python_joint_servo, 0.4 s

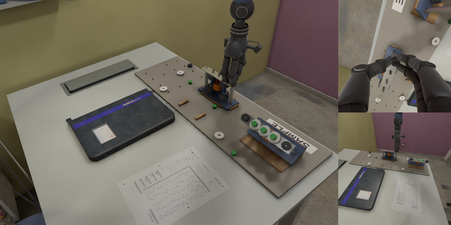R joints 91 77 -109 79 -74 4 -64, 631 -810 149, -3 1 -100, -92 40 3, 12, tips 0 -19 176, 15 16 178, -15 16 178. Torso joints 792. Base. Camera -230 -836 705, 72 25 -65, 27 -96 -7
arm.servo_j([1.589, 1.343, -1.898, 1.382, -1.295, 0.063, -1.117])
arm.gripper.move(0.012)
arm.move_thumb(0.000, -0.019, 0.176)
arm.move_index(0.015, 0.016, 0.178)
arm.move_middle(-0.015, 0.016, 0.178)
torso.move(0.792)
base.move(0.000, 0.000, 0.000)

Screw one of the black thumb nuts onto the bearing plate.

arm.servo_j([1.553, 1.361, -1.847, 1.388, -1.288, 0.065, -0.349])
arm.gripper.move(0.000)
arm.move_thumb(0.000, -0.011, 0.173)
arm.move_index(0.015, 0.008, 0.175)
arm.move_middle(-0.015, 0.007, 0.175)
torso.move(0.790)
